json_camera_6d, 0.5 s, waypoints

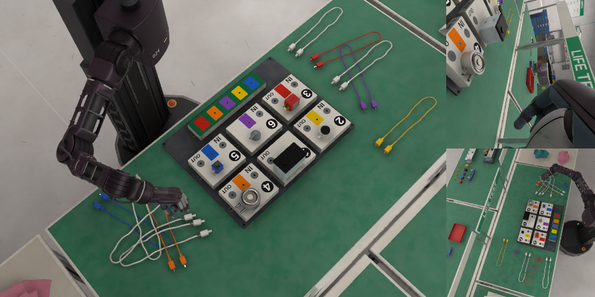R -119 180 1325, 39 78 50, 90 -44 -1, 13, tips 13 21 104, 13 56 105, 5 37 63, -8 34 55, -18 33 50. Base. Camera 1486, -5 -44 -90
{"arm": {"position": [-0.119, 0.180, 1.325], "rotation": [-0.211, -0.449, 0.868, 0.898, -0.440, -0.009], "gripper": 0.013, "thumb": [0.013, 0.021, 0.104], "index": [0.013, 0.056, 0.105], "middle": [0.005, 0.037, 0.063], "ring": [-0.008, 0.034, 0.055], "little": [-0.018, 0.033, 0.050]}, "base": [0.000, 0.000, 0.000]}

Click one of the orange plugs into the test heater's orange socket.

{"arm": {"position": [-0.135, 0.292, 1.401], "rotation": [-0.259, -0.274, 0.926, 0.911, -0.388, 0.140], "gripper": 0.013, "thumb": [0.013, 0.021, 0.105], "index": [0.013, 0.058, 0.105], "middle": [0.005, 0.037, 0.063], "ring": [-0.008, 0.034, 0.056], "little": [-0.017, 0.033, 0.050]}, "base": [0.000, 0.000, 0.000]}
